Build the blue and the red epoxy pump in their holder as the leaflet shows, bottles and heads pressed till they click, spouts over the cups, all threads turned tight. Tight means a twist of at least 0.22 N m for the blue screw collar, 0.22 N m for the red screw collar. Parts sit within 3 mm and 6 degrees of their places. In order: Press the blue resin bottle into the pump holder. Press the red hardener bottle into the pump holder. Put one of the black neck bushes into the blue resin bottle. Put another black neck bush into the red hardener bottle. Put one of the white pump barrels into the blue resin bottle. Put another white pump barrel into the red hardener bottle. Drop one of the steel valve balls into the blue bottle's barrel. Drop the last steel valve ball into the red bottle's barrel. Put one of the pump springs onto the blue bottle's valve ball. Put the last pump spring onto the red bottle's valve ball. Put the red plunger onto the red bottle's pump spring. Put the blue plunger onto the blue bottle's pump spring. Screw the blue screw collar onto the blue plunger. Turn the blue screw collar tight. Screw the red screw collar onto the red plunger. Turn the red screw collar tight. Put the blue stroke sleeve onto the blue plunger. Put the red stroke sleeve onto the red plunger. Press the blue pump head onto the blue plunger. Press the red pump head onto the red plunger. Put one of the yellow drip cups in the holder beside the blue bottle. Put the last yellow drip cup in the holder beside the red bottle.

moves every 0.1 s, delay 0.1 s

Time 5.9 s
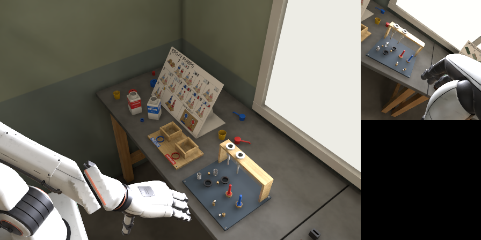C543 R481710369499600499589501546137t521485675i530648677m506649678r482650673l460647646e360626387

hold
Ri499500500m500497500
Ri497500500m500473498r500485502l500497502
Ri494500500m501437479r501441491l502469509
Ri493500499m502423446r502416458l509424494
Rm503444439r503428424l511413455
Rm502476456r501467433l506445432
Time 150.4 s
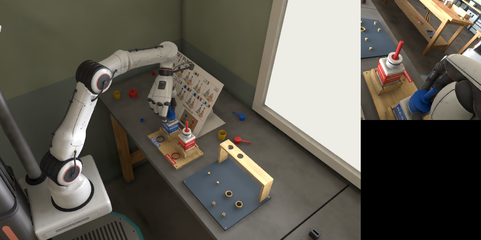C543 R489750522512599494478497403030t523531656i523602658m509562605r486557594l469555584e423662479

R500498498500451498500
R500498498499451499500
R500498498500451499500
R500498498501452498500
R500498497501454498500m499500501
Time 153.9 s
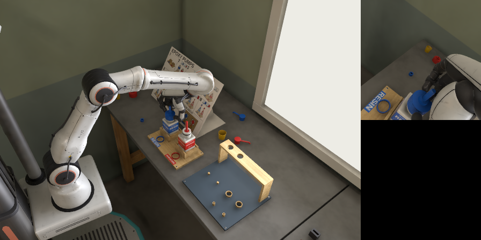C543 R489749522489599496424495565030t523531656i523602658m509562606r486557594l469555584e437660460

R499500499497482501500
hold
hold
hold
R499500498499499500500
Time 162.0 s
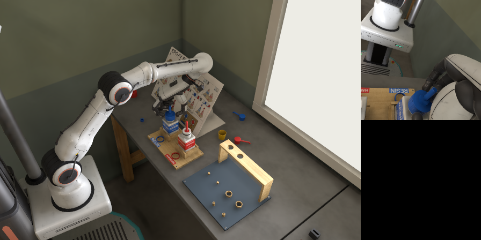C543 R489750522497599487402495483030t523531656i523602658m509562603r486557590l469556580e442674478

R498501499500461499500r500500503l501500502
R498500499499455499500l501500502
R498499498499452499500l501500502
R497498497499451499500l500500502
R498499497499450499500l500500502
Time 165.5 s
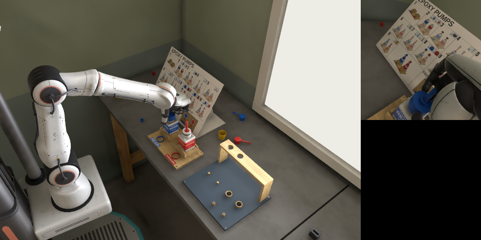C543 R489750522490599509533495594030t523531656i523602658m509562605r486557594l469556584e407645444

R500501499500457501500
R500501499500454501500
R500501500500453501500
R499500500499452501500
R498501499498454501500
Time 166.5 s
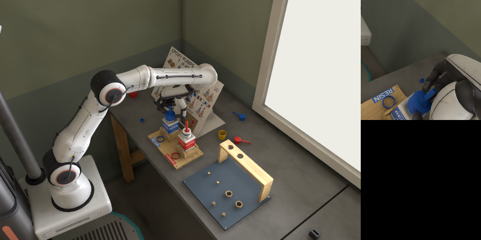C543 R489750522491599492410495544030t523531656i523602658m509562605r486557594l469556584e440665466

hold
hold
Rt501503499i501498498
Rt501505498i501496498
hold
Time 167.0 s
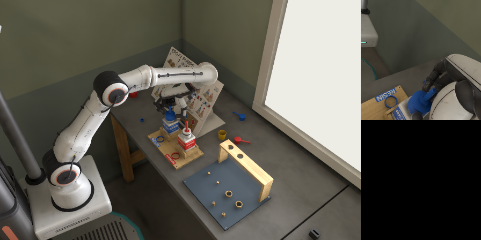C543 R489750522490599490409495540028t523532656i524601657m509562605r486557594l469556584e442667467

Rt500498501i500495500
R499499499t500498501i500495500
Rt501502500i500499500
Rt501507498i501497498m500500498r500500498l501500499
Rt501511497i501494497m500499495r500500496l501501496
R500499499500502500500t501512496i502491496r500500496
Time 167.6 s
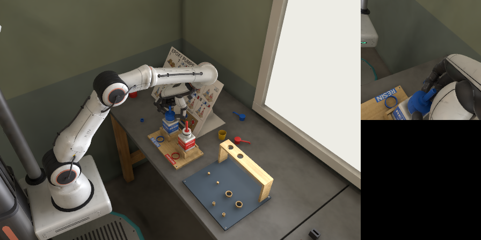C543 R489750522490599490409495540024t524534655i524596656m509562604r486557593l470556584e442667467

R500499499500511500500m500500495r500500496l501501496
R499499498500521499500m500500495r500500496l501501497
R500498498501532499500i501491497r500500496l501501497
R500498498501541499500m500500496r500501496l500501497
R500498497501546499500m500500496r500501496l500500497
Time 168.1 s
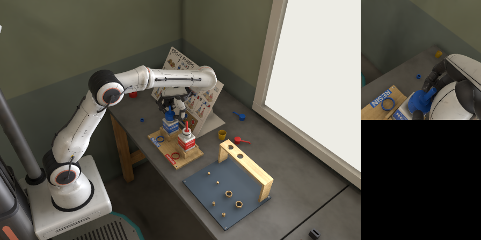C543 R489750522487599493430496571022t523535655i525596656m509562596r486557586l470558578e435659459

R500498497502548499500m500500496r499501496l500500497
R500498498502548498500m500500496r499501496l500501497
R499498497501548498500
R499498497501545498500t501511497m500502498r500502498l500501498
R499498498501542497500
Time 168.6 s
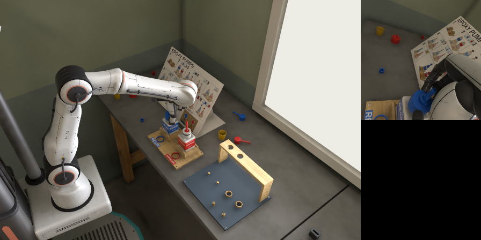C543 R489751522486599504503497600022t523535655i524596656m509562591r486559581l469559573e416648447

R499498498500536497500
R499498498500531497500m500501499r499502499
R499499498500527498500
R499499498500523498500
R499499498499519498500
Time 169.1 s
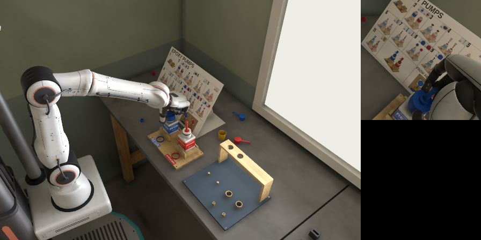C543 R489751522493599511567496574023t523536655i524596656m509564589r485561580l469559572e395643438

R499499498499516499500
R499499499500513499500
R499499499500512499500
R499499498500512499500
R500499498500511500500
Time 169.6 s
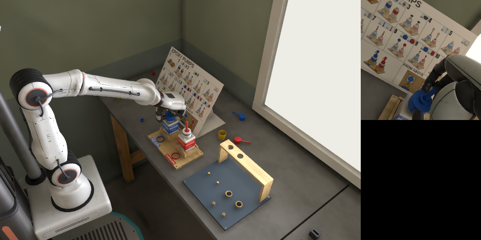C543 R489750522498599512585495553023t523536655i524596656m509564589r485561580l469559572e391643436

R500499499500511500500
R499499499499512500500
R499499498499512500500
R500499498500514500500
R499499498500517500500
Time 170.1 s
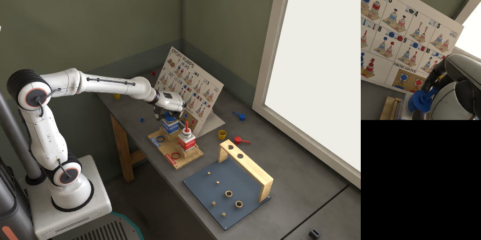C543 R489750522501599512594495533023t523536655i524596656m509564589r485561580l469559572e390643436

R499500499499520500500
R499500499499527499500
R499499498500533499500
R499499499500539499500
R499500499499542500500
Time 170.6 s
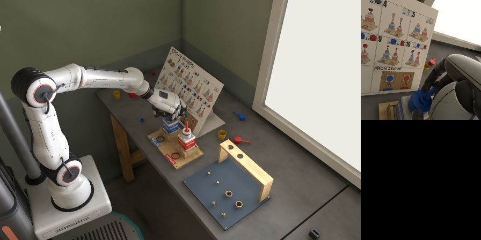C543 R489750522508599511598494484023t524536655i524596656m509564589r485561580l469559572e396644443

R499500499499544501500
R499500499499545501500
R499500500499547501500
R499500500499549501500
R499500500499549501500
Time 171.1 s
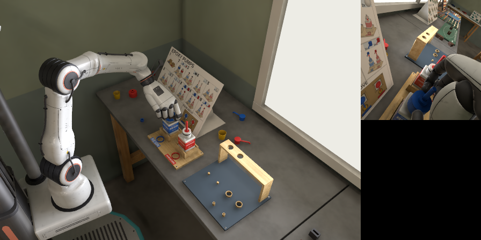C543 R489750521515599501551493414024t523535655i524596656m509564589r485561580l469559572e410652467

R499500500500549501500
R500500500501549502500
R500500499501549502500
R500500499501549501500
R500500500501550501500
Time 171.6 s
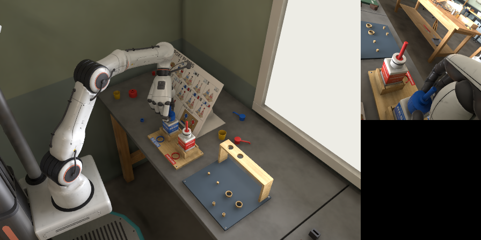C543 R489750521511599489462494408024t523535655i524596656m509564589r485561580l469559572e429667483

R500500500501550502500
R501500499502548502500
R501500499502543501500
R500499499502538501500
R500499499502530501500
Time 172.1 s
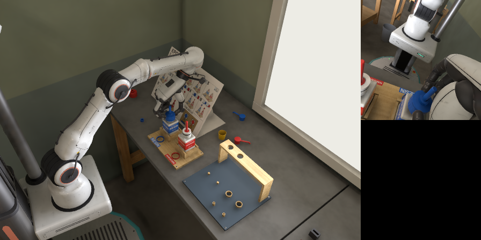C543 R489750522499599484404494471024t523535655i524596656m509564589r485561580l469559572e442675479

R500499499503522500500t503511497
R500499499503512500500
hold
R499499499502501500500
hold
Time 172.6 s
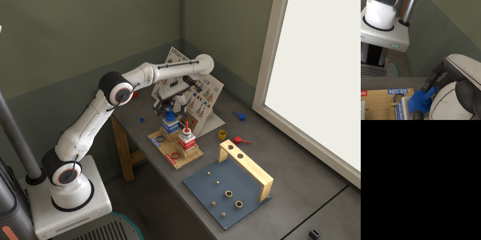C543 R489751522495599485400495499024t523535655i524595656m509564589r485561580l469559572e443673475

hold
R499499499500500500500
hold
hold
hold
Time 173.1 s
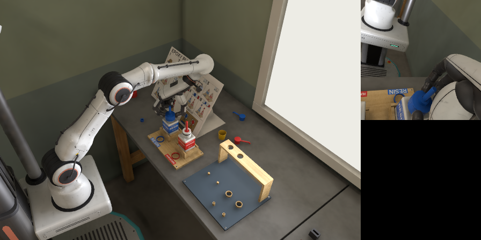C543 R489751522495599484400495500024t523535655i524595656m509564589r485561580l469559572e443673476

Rt502510497i501493498
Rt501504499i500497499
Rt500499500i500501500
Rt500499500
Rt500499500i500502500
Rt500498500i500502500r501500500l499500500
Rt498496503i499504501
hold
Rt499498502i499503502m500499502r500499502l500500502
Rt501501499m500499508r500498506l501498505
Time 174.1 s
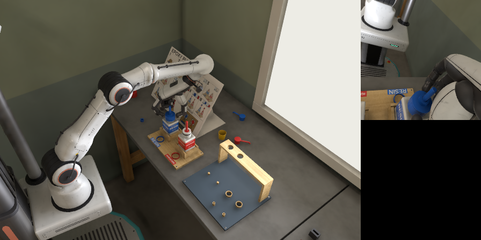C543 R488751522495599485400495500033t521528658i523601657m509564589r486561580l468559573e443673475

Ri500501501m500499508r499498505l502497507
R500499498502492500500t501502499m500500509r500496506l501499504
R499499498502483500500m500500508r500497505l502497505
R498499499501476500500m500499507r500498505l501498504
R498500499500470500500l501498504
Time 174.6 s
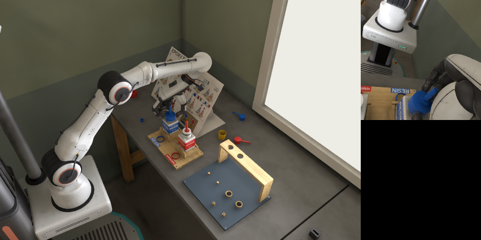C543 R489750522497599487402495483031t523530657i523602658m509563602r486556589l469555580e443673477

R498500499499464499500m500499502r500500503
R498500499499459499500l501501502
R498500498499457499500r500501502
R498499497499456499500r500501502
R498499497499455498500l500500501
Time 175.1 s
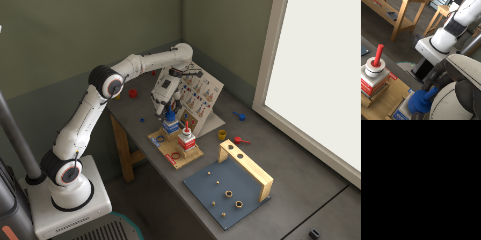C543 R489751522507599490438496422030t523531657i523602658m509562605r486557593l470555584e434670482

R498499498499454498500
R499498498499455499500
R500498497499455499500
R500498497500455498500
R499498498501455498500
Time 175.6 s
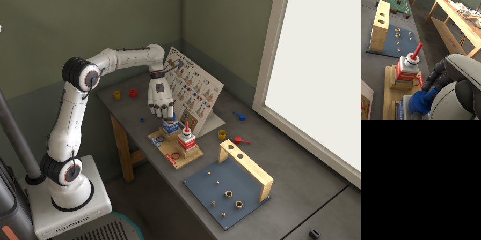C543 R490751521514599500528496404030t523531657i523602658m509562605r486557594l470555585e413654470

R499498498501456499500
R499498498500456499500
R500498498501458498500
R500498498501461499500
R499499498501468499500
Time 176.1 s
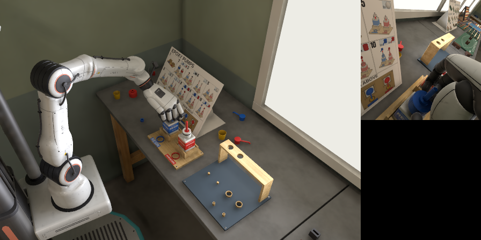C543 R489751522510599510585496448030t523531657i523602658m509562605r486557594l470555585e401646453

R499499498501477499500
R499499499501487499500
R500498499
hold
hold
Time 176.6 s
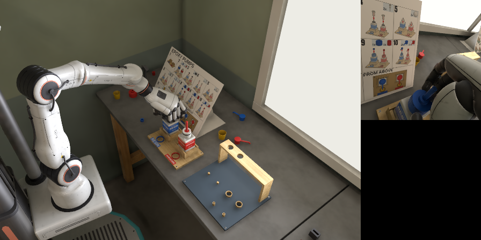C543 R489751522508599513597496474030t523531657i523602658m509562605r486557594l470555585e396644442

hold
hold
Rt501505498i501496498
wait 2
Rt500499501i500498499
Rt500507499i501490497m500500498r500500497l500501497
Rt501515496i503483493m500499495r500500496l501500496
R500499499500504500500t501519494i503481492r500500496l501501496
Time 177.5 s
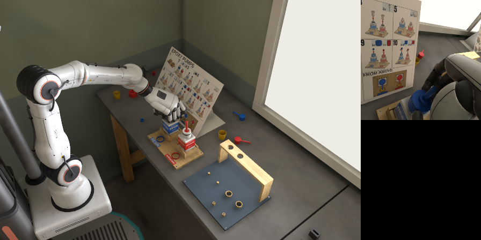C543 R489751522508599513597496474024t523535656i524597656m509562604r486557592l470556583e396644443

R499499499500513500500t502518494m500500495r500500496l501501496
R499499500500524500500t502520492i503480492m500500495r500500496l501501496
R499499500500534500500r500500496
R499499500500541500500m500500496r499501496l500501497
R499499501499546500500m500500496r499501496l500501497
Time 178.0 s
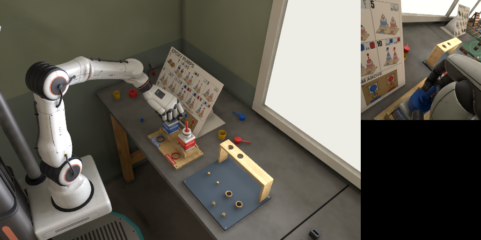C543 R489751522513599509578496437022t523535655i524596656m509561596r486557586l470557577e403647456

R499499501499547501500
R500499501500547501500m500501496r500501496l500501497
R500499501500543501500
R500499500500535501500
R500499500500527501500m500502498r500502499l500501499
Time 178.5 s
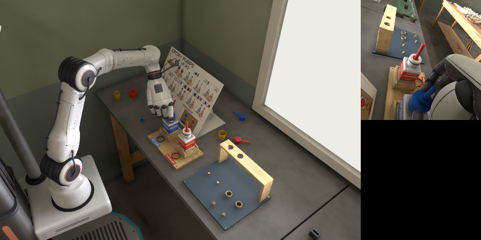C543 R489751522516599496505496400022t523536655i524596656m509562590r486558581l469559573e418658476

R500499500500520500500
R500499499500515500500
R500499499500514501500t503520493r499502499
R500499499500515501500t503519493i503481493
R500499499501515500500t502515495i502485495l500500499
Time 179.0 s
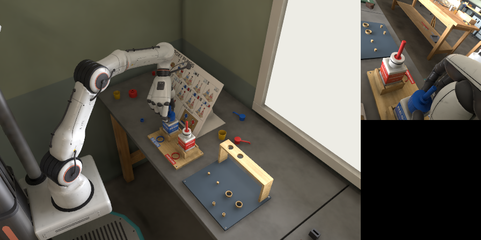C543 R489751522513599491470495405024t523536655i524596656m509564589r486561580l469560572e426665481

R500499499501514500500t502517494i503483494
R500499499500514500500
R500499499500515500500t502513496i502487496m500501499r500501499
R500499499500515500500t502510497i501490497
R500499499501514500500t503512496i502488496
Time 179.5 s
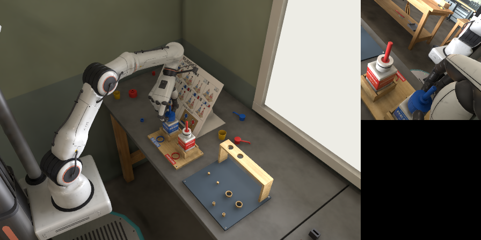C543 R489751522511599488447495415024t522535655i524596656m509564589r485561579l468560572e430668483

R500499499501514500500t503514495i502485495m500499500
R500499499500515501500t504516494i503484494m500499501
R500499500500515500500t505519494i503482493
R500499499501514500500t505521493i503480492l501500501
R500499499501510500500t506520493
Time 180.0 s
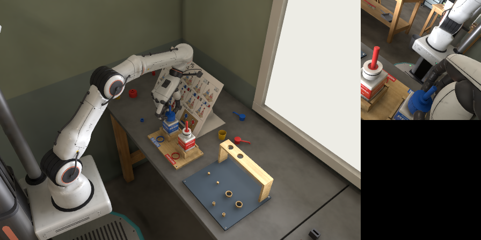C543 R489751522507599485425495435023t520536654i525596657m509564589r486562579l468560571e436673483

R500499499500506500500
R500499499500506500500t508520493
R500499499501506500500
R500499499501506500500
R500498499500506500500
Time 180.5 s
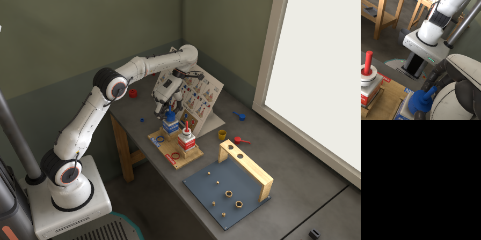C543 R489751522505599485418496443023t519536654i525596656m509564589r486562579l469560572e438673483

R500498499500506500500
R500499499500499500500
hold
hold
hold
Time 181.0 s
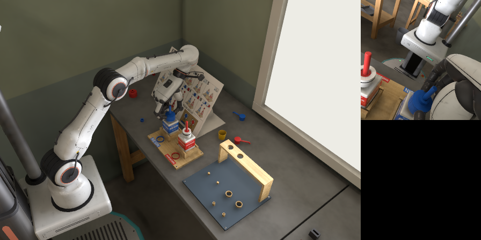C543 R489751522505599485417496444023t520536654i525596657m509564589r486562579l469560572e438673483

Rt508520493i502481492r500499500
R500499499500500500500
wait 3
Rt508518494i503483493
Rt504508498i501492498
Rt500499500i500499500
Ri500501500
Rt500498500i500501500
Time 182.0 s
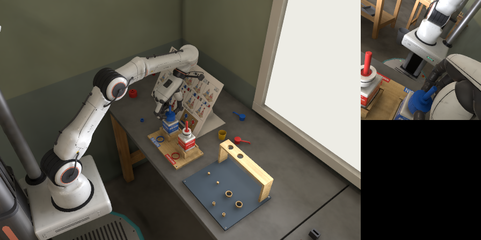C543 R489751522505599485418496444024t521535655i524597657m509564589r486561579l469560572e438673483

Rt500498500i500501500
Rt498496502i499503499
Rt498495506i498507505m500498507r500498506l501498505
Rt500497504i498507506m500499508r500498505l500498504
Rt501499503i499503504m500499508r500497510l501497508
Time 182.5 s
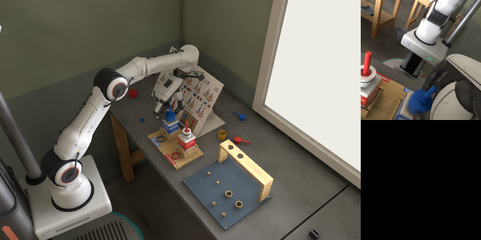C543 R489751522505599485417495444032t519529658i522604660m509562592r486560582l469558575e438674483

R499499498m500500509r500499506l500499505
R499496498500495500500t501500501m500500508r500500505l500500504
R499491498500486500500t502499501m500500506r500500503l501500502
R498485498501475500500t502499500r500500503l501500502
R498480498500467500500l501500502
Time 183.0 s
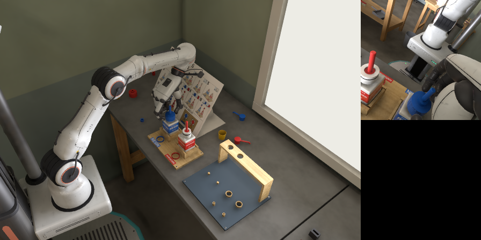C543 R489748522507599487431496428034t522529661i522605662m509562605r486558592l469556582e434671483

R498478497500463499500m500500501r500499502l500500502
R499478497499462499500
R499481498499468500500l501499501
R499486499499477500500l501499501
R491490501500485499500
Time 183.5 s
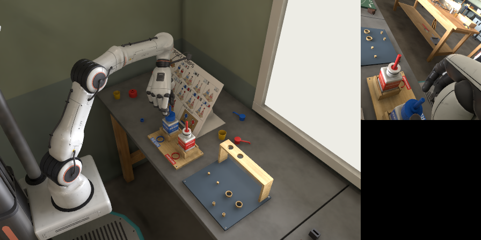C543 R489738522513599493485496401034t522529660i522605662m509562605r486557594l470556584e421660477

R479490506500488499500
R466498514500486500500
R457511523500482500500
R457519532500479500500
R462519539500477500500
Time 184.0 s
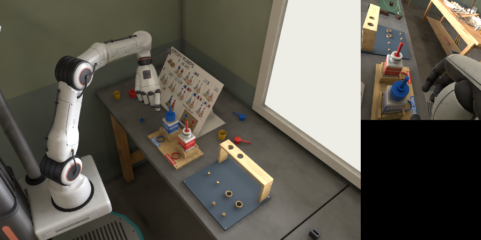C543 R474739530515599497512496401034t522529660i522605662m509562605r486557594l470555584e411655474

R467519544500476501500
R470518547501475502500
R472518549501475502500
R474517550502476501500
R475518551502475501500
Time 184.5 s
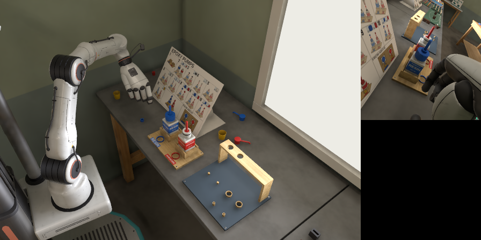C543 R455751560513599503559495419034t522529660i522605662m509562605r486557594l470555584e402659485

R476517551502475501500
R476517551502475501500
R477517551502475501500
R477518551502476501500
R477519551502476501500
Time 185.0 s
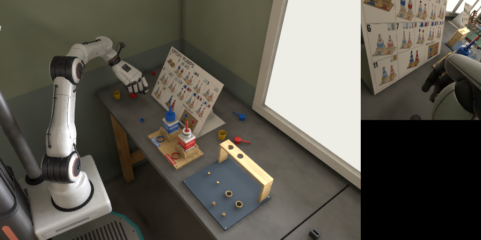C543 R442762588509599507589496454034t522529660i522605662m509562605r486557594l470555584e396667496

R481518543502479501500
R487515531502485500500
R494508517503491500500
R498502506
hold
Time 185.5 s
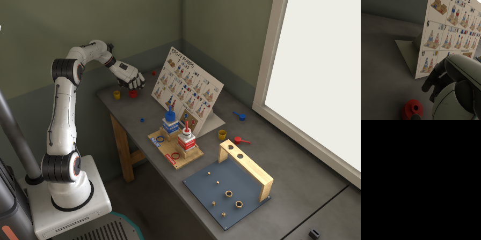C543 R435769603506599509597496477034t522529660i522605662m509562605r486557594l470555584e393673502

hold
hold
hold
hold
R501498499
hold
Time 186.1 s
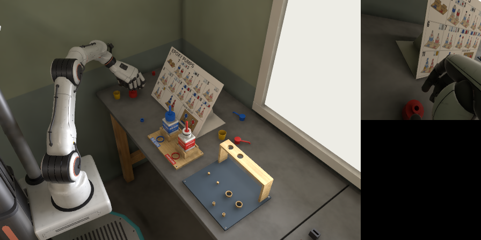C543 R435769603506599511597497477034t522529660i522605662m509562605r486557594l470555584e393672501

hold
R500499499
hold
R500502499
R498510498
R496517497500499500500
R497518498
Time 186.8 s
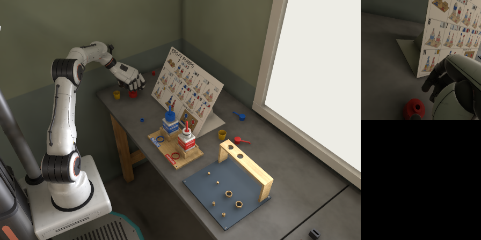C543 R435773603506599511597497477034t522529660i522605662m509562605r486557594l470555584e393673502

R499515498
R500514499
R500512499
R500506499
hold
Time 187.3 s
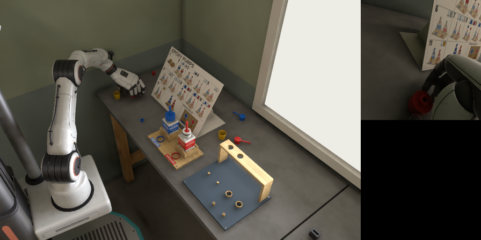C543 R434780603506599511597497478034t522529660i522605662m509562605r486557594l470555584e393676504

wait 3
R499499499
hold
hold
Rt500501498i500498498
Rt501505495i501495495
Rt501505495i501495495
Ri501496497
Ri500497499
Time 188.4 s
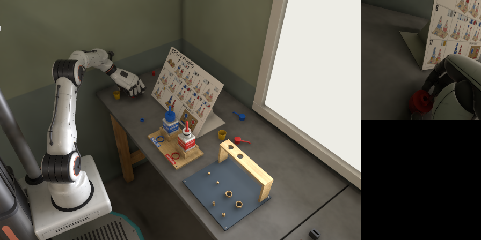C543 R434780603506599511597497478027t523533656i523600657m509562605r486557594l470555584e393676504

Rt501501500i501495500
Rt501502500i501495500
Rt499501501i500498499m500500499
Rt499505500i500496497m500500496r500501496l500501497
Rt500509499i501492496m500499495r500500496l501500496
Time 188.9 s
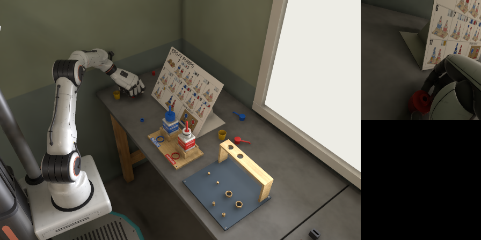C543 R434780603506599511597497478025t523533656i524596657m509562605r486557594l470555584e393676504

Rt501509498m500500495r500500496l501501496
R500487498t502511496i502490498m500500495r500500496l501501496
R500470498m500500496r500500496
R504454493m500500496r500501496l500501497
R509446486t501510496m500500496r500501496l500501497
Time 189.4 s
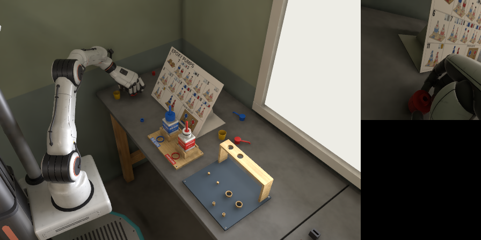C543 R434772603506599511597497478023t524535655i525596657m509562597r486557587l470557578e393671500

R517446476499499500500
R523452466m500500496r499501496l500501497
R528462458500499500500m500501496l500501497
R531469453500498500500
R533476451m500502498r500502498l500501498
